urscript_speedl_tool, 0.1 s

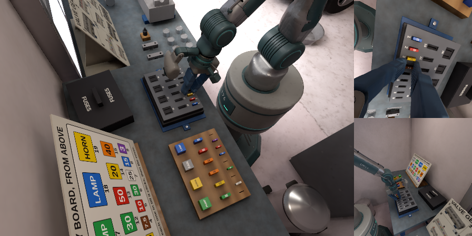R 75 604 448, -24 96 -10, -89 -26 -37, 17. Camera 1524, 6 88 48, 100 -7 0

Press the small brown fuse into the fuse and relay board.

speedl(in_tool([0.000, 0.000, 0.000, 0.00, 0.00, 0.00]), a=5)
rq_move(233)
